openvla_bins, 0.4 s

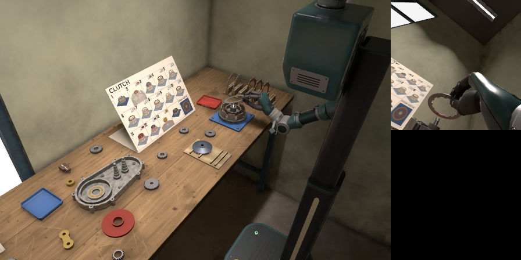R 233 -148 1400, -84 -24 48, -9 -83 -56, 0, tips 16 40 124, 24 53 125, 7 52 125, -10 43 56, -22 42 51. Base. Camera 861, 2 -79 -61

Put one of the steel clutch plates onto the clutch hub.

128 132 131 129 128 129 0 128 128 128 128 128 128 128 128 128 128 128 128 128 128 128 128 128 128
